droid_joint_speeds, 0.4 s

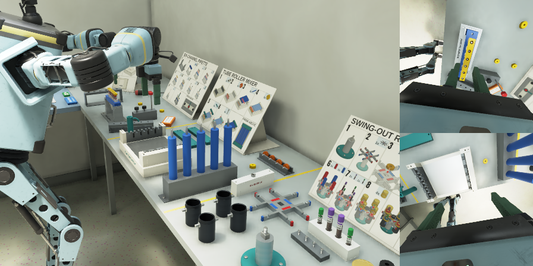R joints 133 72 -101 117 -78 98 -135, 395 -365 1093, 0 0 -100, 0 -100 0, 110. L joints 95 57 -74 118 86 -98 -29, 418 267 993, -1 1 -100, 100 1 -1, 30. Torso joints 467. Base. Camera -63 -1651 1508, 42 82 -38, 89 -45 0

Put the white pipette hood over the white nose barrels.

[-0.01, 0.00, 0.00, -0.01, 0.00, 0.00, -0.01, 0.00, 0.00, -0.01, 0.00, -0.01, 0.00, 0.00, 0.00, 0.72, 0.000, 0.061, -0.061, 0.010]
